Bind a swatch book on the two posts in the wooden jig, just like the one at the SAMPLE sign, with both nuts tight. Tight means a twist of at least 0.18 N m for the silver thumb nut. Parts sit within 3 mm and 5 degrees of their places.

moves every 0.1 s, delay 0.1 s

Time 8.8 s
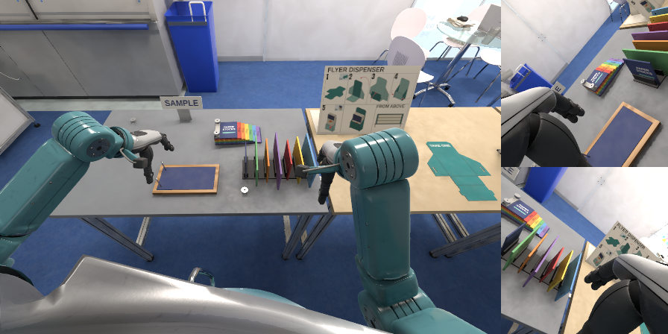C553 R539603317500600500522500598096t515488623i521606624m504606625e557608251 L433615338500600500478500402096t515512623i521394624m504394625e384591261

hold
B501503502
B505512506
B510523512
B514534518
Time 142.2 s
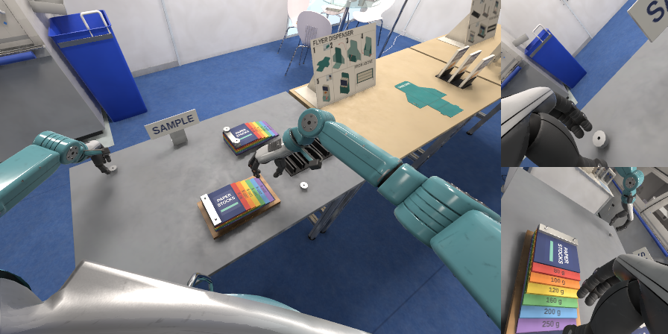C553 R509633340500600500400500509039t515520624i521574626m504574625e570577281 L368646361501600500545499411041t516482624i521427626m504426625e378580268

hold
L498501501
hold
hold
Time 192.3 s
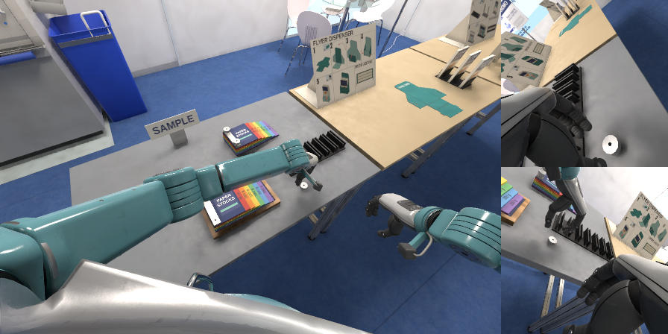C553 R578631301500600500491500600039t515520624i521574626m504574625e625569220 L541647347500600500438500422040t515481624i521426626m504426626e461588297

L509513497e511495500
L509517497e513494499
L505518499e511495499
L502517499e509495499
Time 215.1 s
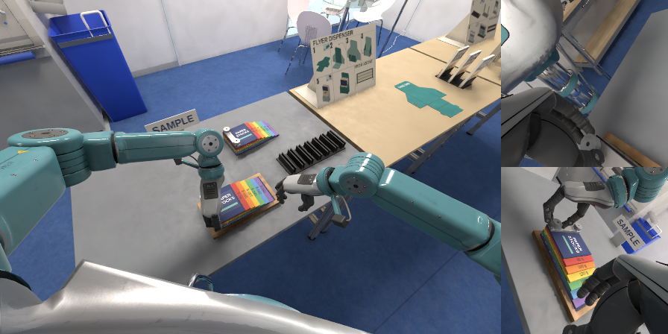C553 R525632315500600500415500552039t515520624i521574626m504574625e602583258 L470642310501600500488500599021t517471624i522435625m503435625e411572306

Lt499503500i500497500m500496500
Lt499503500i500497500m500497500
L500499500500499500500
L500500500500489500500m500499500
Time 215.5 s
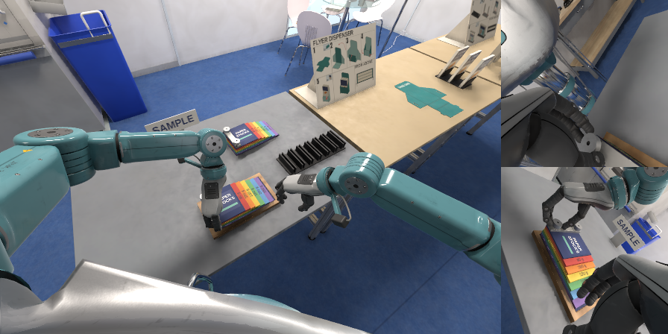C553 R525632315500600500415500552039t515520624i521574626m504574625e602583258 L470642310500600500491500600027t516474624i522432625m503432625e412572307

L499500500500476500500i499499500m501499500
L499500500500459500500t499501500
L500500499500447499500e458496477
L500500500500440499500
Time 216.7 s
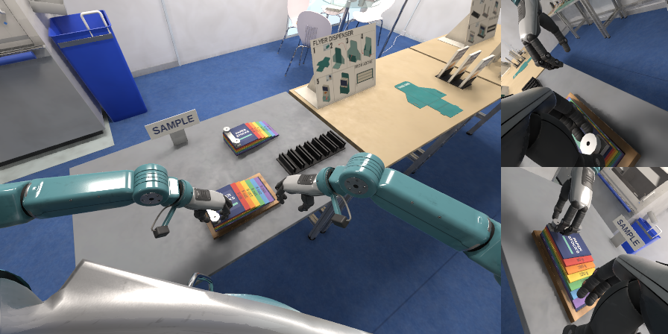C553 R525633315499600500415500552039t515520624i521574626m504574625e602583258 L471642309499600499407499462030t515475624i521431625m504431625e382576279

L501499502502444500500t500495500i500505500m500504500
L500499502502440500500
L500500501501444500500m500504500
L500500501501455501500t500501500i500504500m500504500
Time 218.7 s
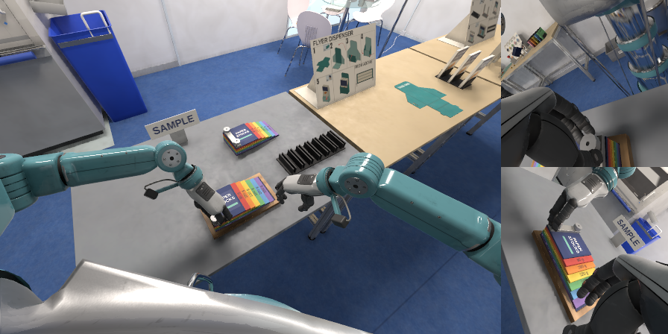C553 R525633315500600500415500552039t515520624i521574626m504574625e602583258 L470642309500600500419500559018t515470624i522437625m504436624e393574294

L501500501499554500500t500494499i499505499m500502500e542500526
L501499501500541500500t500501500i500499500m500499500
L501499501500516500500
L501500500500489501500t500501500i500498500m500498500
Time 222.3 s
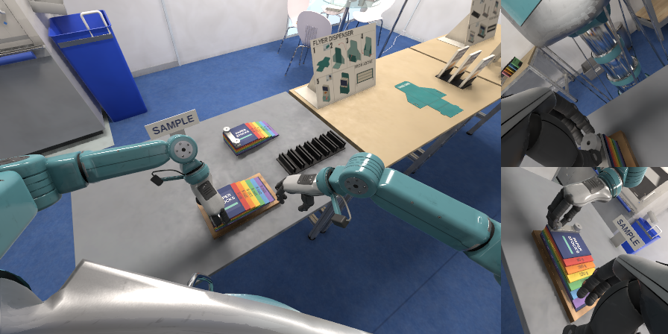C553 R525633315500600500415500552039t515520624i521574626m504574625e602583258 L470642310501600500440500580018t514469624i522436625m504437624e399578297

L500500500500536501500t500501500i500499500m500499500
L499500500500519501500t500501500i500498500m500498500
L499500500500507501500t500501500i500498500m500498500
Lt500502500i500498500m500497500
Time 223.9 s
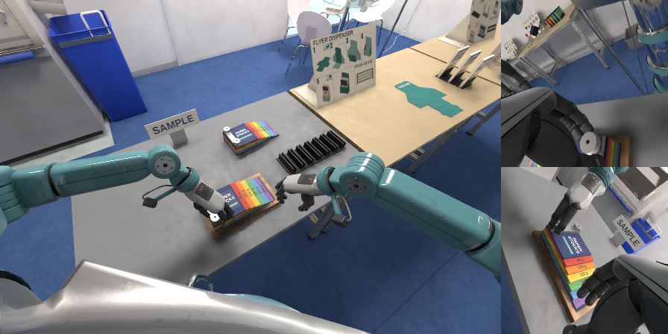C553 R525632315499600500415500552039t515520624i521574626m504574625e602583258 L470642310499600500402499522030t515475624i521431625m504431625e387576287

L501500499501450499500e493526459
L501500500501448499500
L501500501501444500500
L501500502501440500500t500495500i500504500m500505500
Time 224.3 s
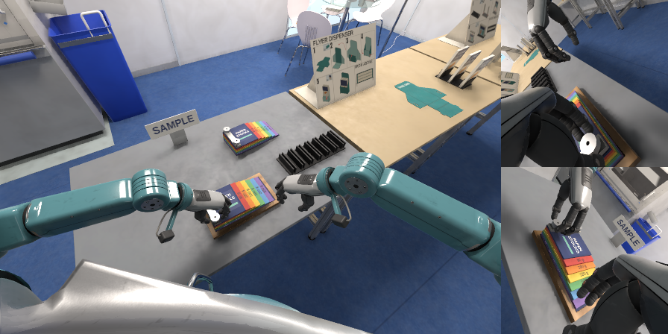C553 R525633315499600500415500552039t515520624i521574626m504574625e602583258 L471642309500600499414499450030t515475624i521431625m504431625e383585271

L500499502501438500500
L500499502501443501500i500504500m500505500
L500499501501454501500t501500500m501501500
L500500500501475501500t501495499i499502500m501501500
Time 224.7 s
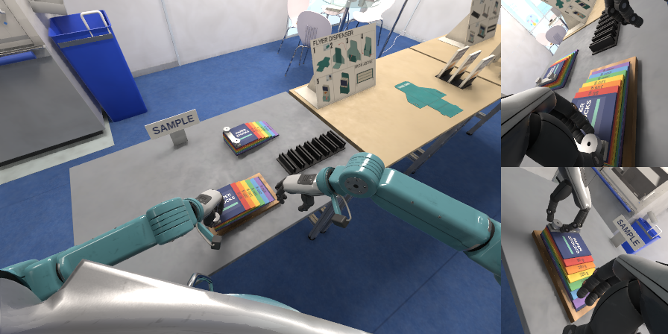C553 R525632315500600500415500552039t515520624i521574626m504574625e602583258 L471642310501600499481499402023t514473625i522435625m504435625e399604256

L500500500501503501500t502488497i499506498m500503499
L499500500501528501500t502484495i499509497m500504498
L499500501500547501500m500504498
L499500501500558501500t500484495i500510497
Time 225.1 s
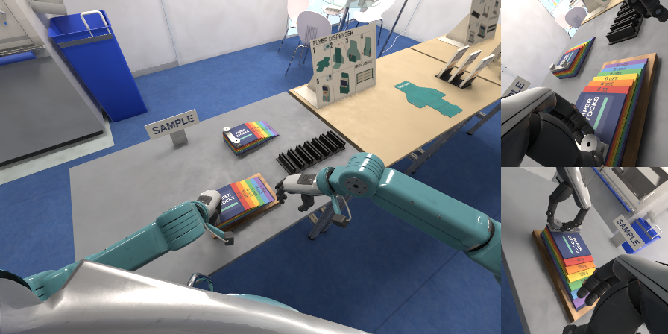C553 R525632315500600500415500552039t515520624i521574626m504574625e602583258 L471642310500600500484500401020t516471624i521436625m504437625e401605254

L499500501500562500500
L499500501499559499500
L499499502499554499500t499485496
L499499502500551499500
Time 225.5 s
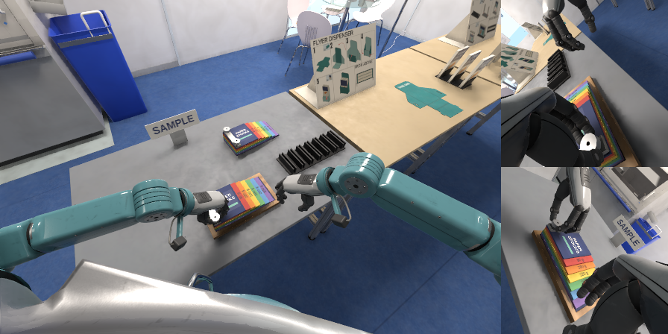C553 R525633315500600500415500552039t515520624i521574626m504574625e602583258 L471642309499600500415499447018t516470624i522437625m504437624e384586270

L499500502500550499500
L500500502500550499500
L500500502500554500500t498486496m500504499
L500500502500558500500
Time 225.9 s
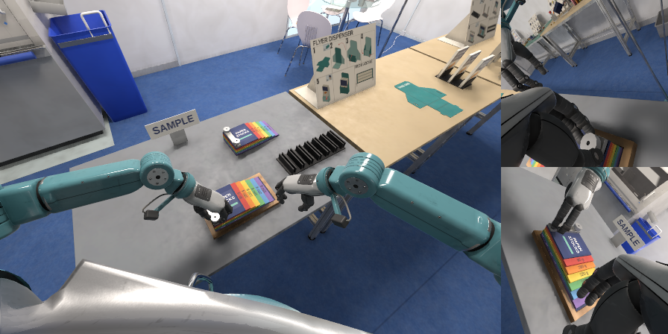C553 R525633315500600500415500552039t515520624i521574626m504574625e602583258 L470642310500600500401500517018t517469624i522436625m504436625e386579283

L501500501500561500500
L501500501500562500500
L501499501499556500500t499493498i499505498m501502499e544498530
L501499501499544501500t501500500i500499500m501500500
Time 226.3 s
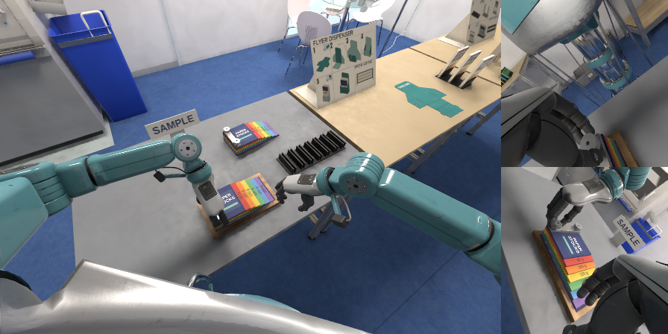C553 R525633315500600500415500552039t515520624i521574626m504574625e602583258 L470642310501600500448500586018t515469624i522436625m504436625e402581296

Lt501501500m500499500
L501500500500495500500t500501500i500499500m500499500
L500500500500470500500t499502500i500498500m499498500
L500500500500452500500t499503500i500498500m500497500
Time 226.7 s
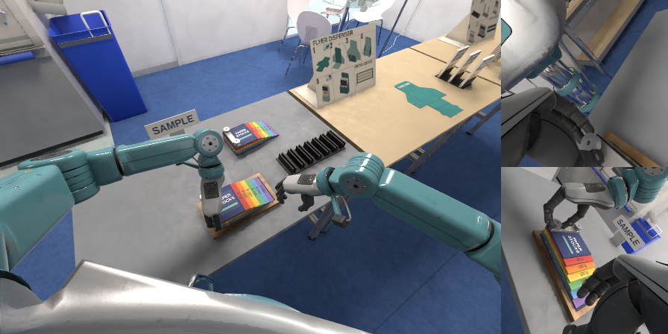C553 R525633315500600500415500552039t515520624i521574626m504574625e602583258 L470642310500600499478501598022t516471624i522434625m504435625e409581301

L500500500500442500500i500498500
L500500500500439500500i500499500
L500500500501439500500t500502500m500499500
L500500499501441499500m500499500
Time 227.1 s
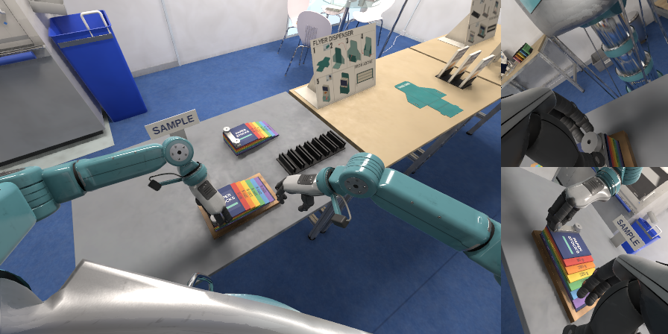C553 R525633315499600500415500552039t515520624i521574626m504574625e602583258 L471642310499600500416500554027t516473624i522431625m504432625e394581290

L501499498500443499500e478510459
L501499499500445499500i499500500e491527452
L500500500501445499500t500501500
L500500500501443500500
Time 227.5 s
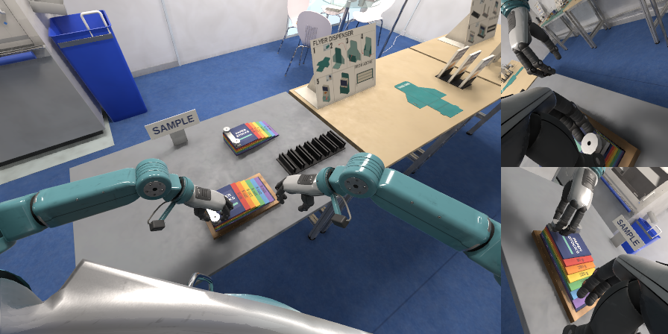C553 R525633315499600500415500552039t515520624i521574626m504574625e602583258 L471642310499600499403499474029t515475624i522431625m504431625e384585273

L501500501501440500500t500497500i500503500m500503500e531547452
L500500501501438500500t500496500i500504500m500505500
L499500501501440501500i500504500
L499499500501451501500t500501500i500505500m500505500
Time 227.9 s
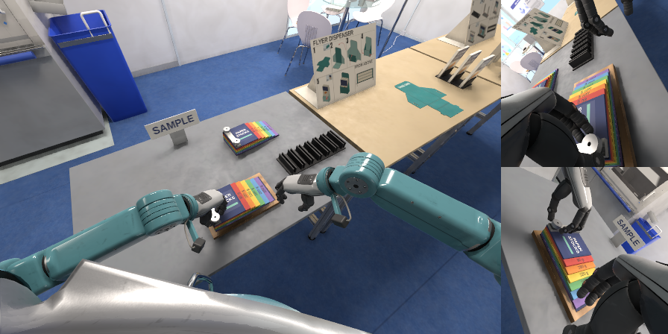C553 R525632315500600500415500552039t515520624i521574626m504574625e602583258 L471642310501600499456500410025t515473624i521433625m504433625e395602254

L500500500501468501500t500497500i500501500m501500500
L500500500500495501500t501491498i500504499m500501499
L500501500500520501500t502483495i500507497m500502498
L500501501500542501500t501491497i500504498m500501499e451473526
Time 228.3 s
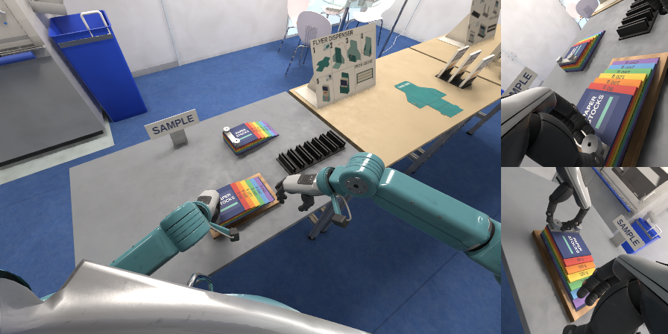C553 R525632315500600500415500552039t515520624i521574626m504574625e602583258 L470642310501600500499500400022t515473624i521436625m504436625e410611246

L500500501500556501500t500490497i500505498
L499500501500561500500t500489497i499506498m500501499
L499500500500561499500t500487497i499507498m500502499
L499499501499558499500t500485496i499508498m500503499
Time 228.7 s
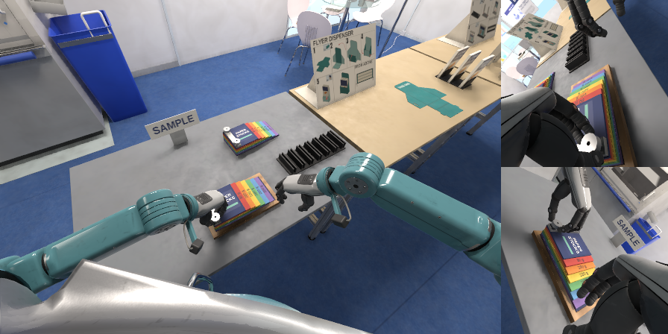C553 R525633315500600500415500552039t515520624i521574626m504574625e602583258 L471642309499600500433499426020t516471624i521436624m504437624e389596260

L499499502499555499500t500485496i500509497
L499500502500554499500t500485496i500511497m500505499
L500500502500555499500e519497532
L500500502500558500500
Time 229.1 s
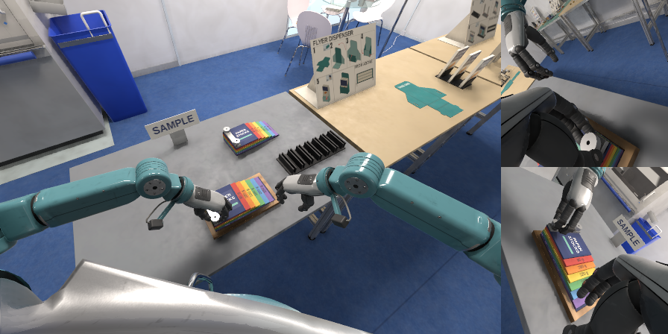C553 R525633315500600500415500552039t515520624i521574626m504574625e602583258 L470642309500600500400500498019t516470624i521436625m504437624e385582277

L501500501499561500500
L501500501499562500500
L501499501500562500500t499486496
L500499500500555500500t499493498i499505498m500502499
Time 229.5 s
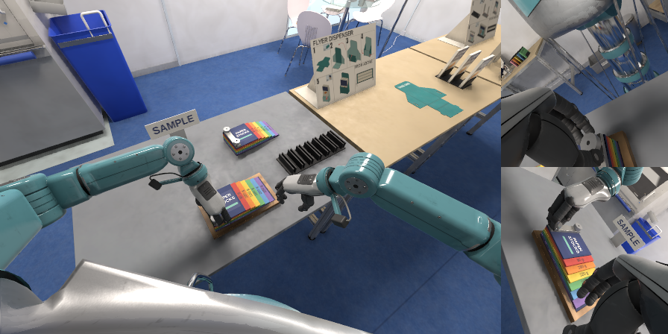C553 R525633315500600500415500552039t515520624i521574626m504574625e602583258 L471642310500600500432500574019t516470624i522436625m504437624e399584291

L500499500500543500500t499500500i500499500m500499500
L500499500500527501500t500501500
L501500500t500502500i501499500m500498500
Lt500502500i500498500m500497500
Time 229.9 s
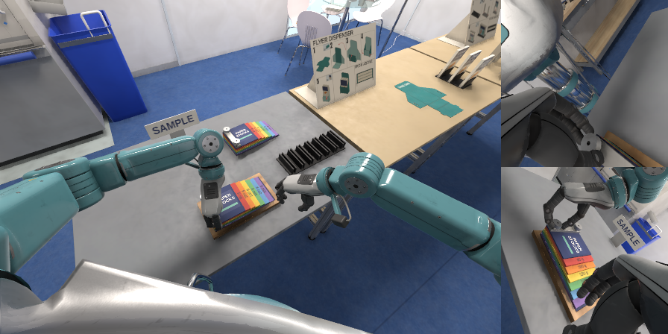C553 R525633315500600500415500552039t515520624i521574626m504574625e602583258 L470642310500600500488500599021t516471624i521434625m503436625e412584299

L500500500t500502500i500498500m500497500
Li500498500
L500500500500493500500t500502500i500499500m500498500
L500500500500481500500
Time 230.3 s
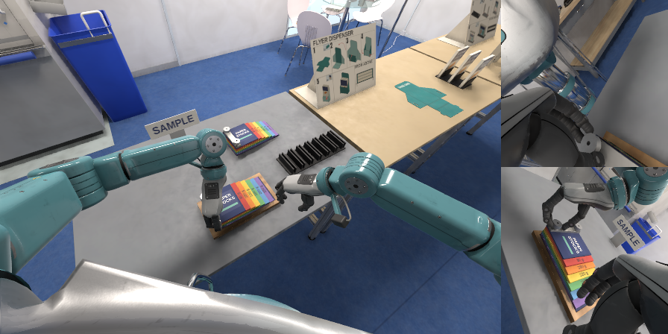C553 R525633315500600500415500552039t515520624i521574626m504574625e602583258 L471642310500600500490500600026t516473624i522432625m503433625e413584300

L500500500500464500500t499502500i500499500m501498500
L500500500500450499500
L499500500500442499500
L499500500500439499500e456495467
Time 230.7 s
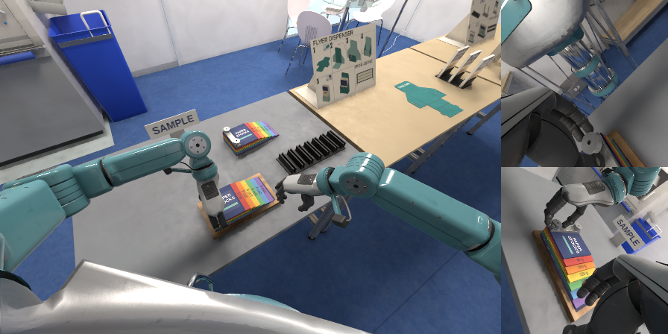C553 R525633315499600500415500552039t515520624i521574626m504574625e602583258 L471642310500600500446499584029t515475624i522431625m504431625e403585293

L500500500500439500500
L500500500500440499500e468496464
L501500499500443499500e478506460
L501499499501445499500
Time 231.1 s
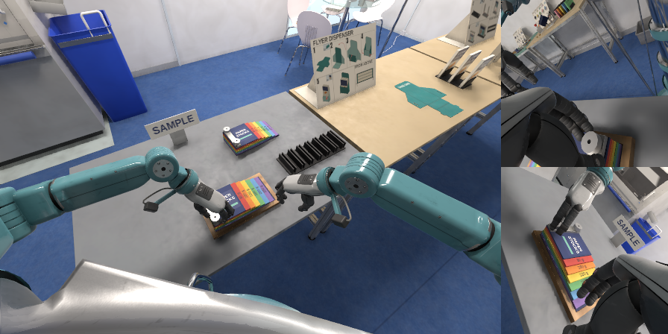C553 R525632315499600500415500552039t515520624i521574626m504574625e602583258 L470642310499600500401499511030t515476624i522431625m504431625e387583280

L501500499501445499500e500525459
L501500500501443499500
L500500501501440500500t500497500i499503500m500503500
L500499501501438500500t500496500i499504500
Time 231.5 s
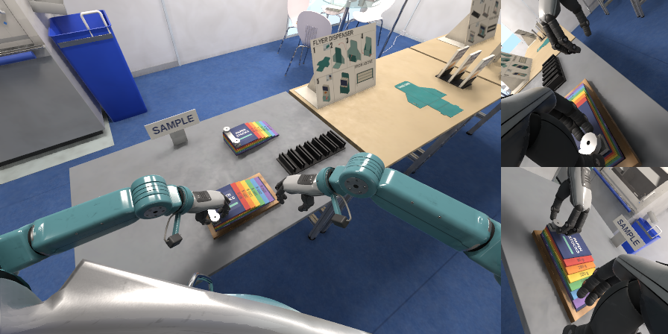C553 R525632315500600500415500552039t515520624i521574626m504574625e602583258 L471642309500600499423499436030t515476624i522431625m504431625e387593263

L500499500501441501500m500504500
L500499500501452501500t500501500i500504500m500504500
L500500500501470501500i500504500
L500500500500498501500t500499500i501500500m500499501
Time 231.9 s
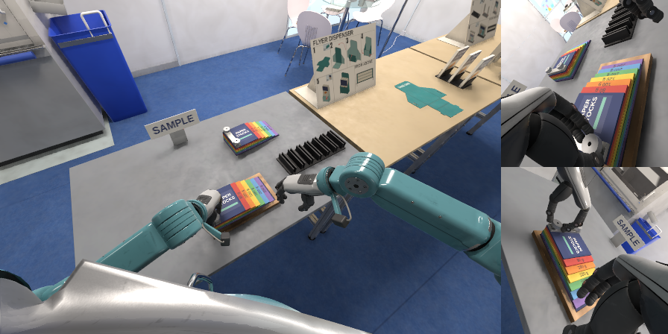C553 R525632315500600500415500552039t515520624i521574626m504574625e602583258 L471642310501600500493500400024t515473624i521435625m504435625e408610246

L500500500500524501500t501487497i500506498m500501499
L500500500500544501500t502477494i499512496m500505498
L500500500500556500500t503472490i499517494m500508497
L499500501500561500500t501475491
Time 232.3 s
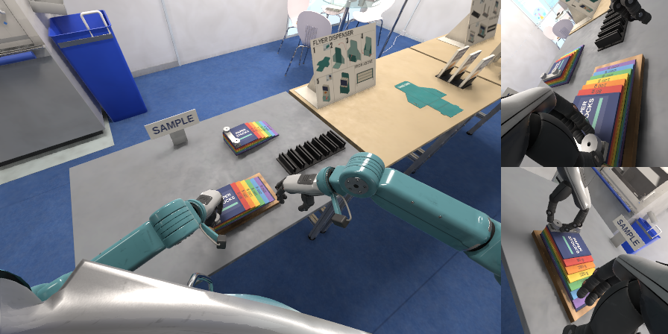C553 R525632315500600500415500552039t515520624i521574626m504574625e602583258 L471642310500600500469500405019t516471624i521437625m504436624e401606250

L499500501500560499500t500475491i500517494m500507498
L499500502499557499500t498475491
L499500502499555499500i499517494
L499500502500555499500
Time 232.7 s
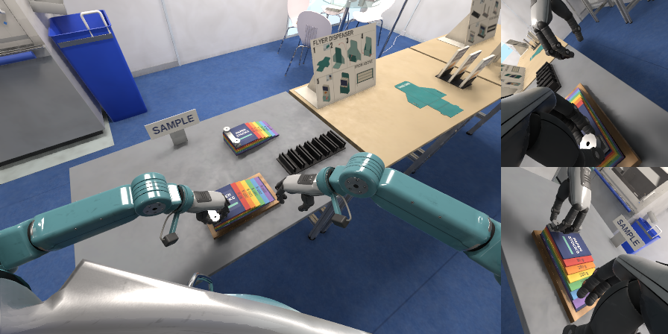C553 R525632315500600500415500552039t515520624i521574626m504574625e602583258 L471642309499600500408499462017t518469624i522438625m504438624e385588269

L499500503500555499500t497477491i498516494
L500500503500558500500t496479492i499515494
L500500502500561500500t496480493i499515495
L501500502500562500500t495481493m501506498
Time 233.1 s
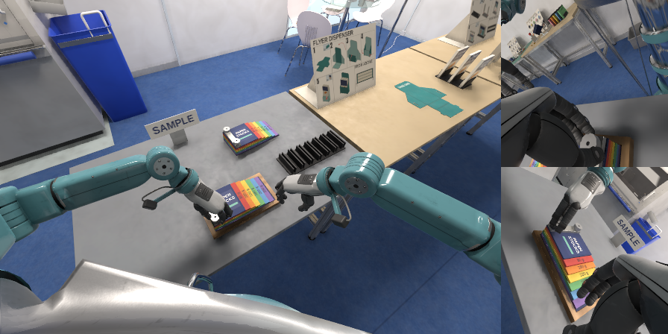C553 R525632315500600500415500552039t515520624i521574626m504574625e602583259 L470642310500600500408500539017t518469624i521437625m504438625e391584284

L501500502499562500500t496483494i499513496m501505498
L501499501499554500500t498492498i499506498m500503499
L501499501500541500500t500501500i500500499m499500500
L501500501500518501500i500499500m500499500
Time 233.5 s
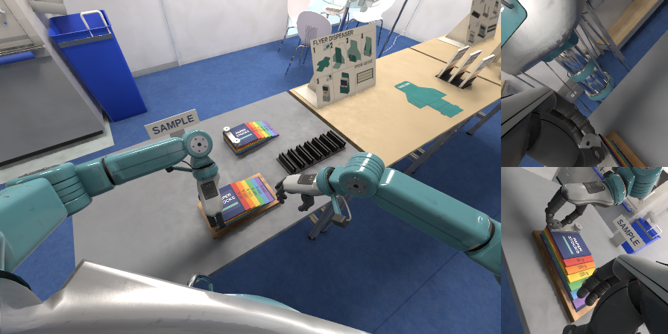C553 R525632315500600500415500552039t515520624i521574626m504574625e602583258 L470642310501600499468501595017t519469624i522436625m504437625e408584297

L501500501500494501500t498502500i501499500m500498500
L501500500500472500500t498502500i500499500m500497500
L500500500501458500500t498503500i500498500m500496500
L500500500500451500500t499503500i500497500
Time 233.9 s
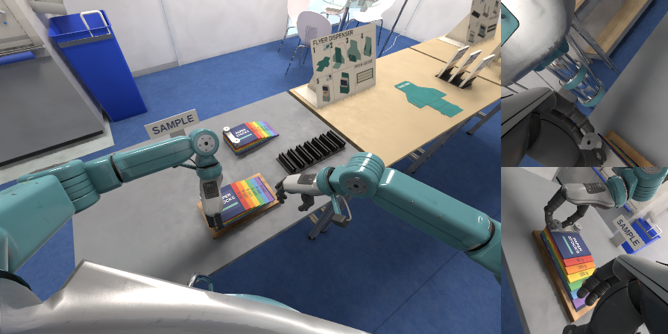C553 R525632315500600500415500552039t515520624i521574626m504574625e602583258 L471642310500600499466500594022t519472624i522433625m503435625e408585297

L500500500500449500500t496500500i499501500m501500500
L500500500500449500500t497496500i499505500m501504500
L500500500500449499500t497496500
L500500499500456499500t499496500i500501500m500504500
